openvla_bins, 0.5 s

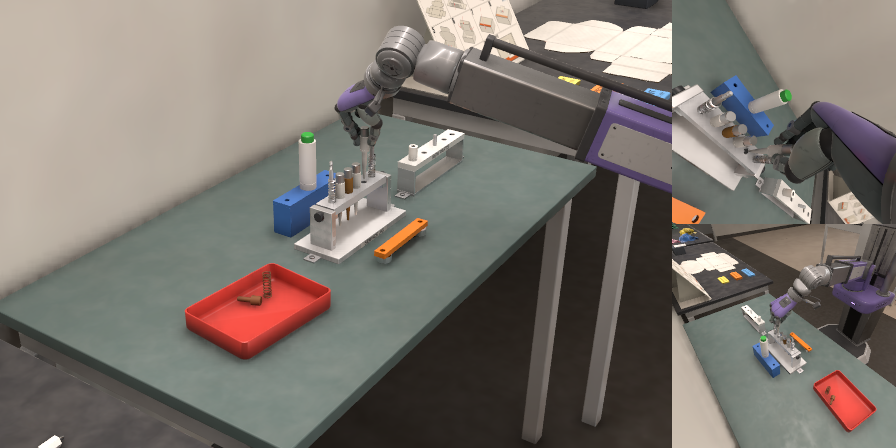R 51 -156 1686, 23 69 69, -82 -24 52, 10, tips 15 34 122, 23 59 122, 6 58 123, -8 29 64, -17 31 56. Base. Camera 824, 0 -89 -47

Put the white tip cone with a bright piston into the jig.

127 153 139 134 129 125 0 128 128 128 128 128 128 128 128 128 128 128 128 128 128 128 128 128 128
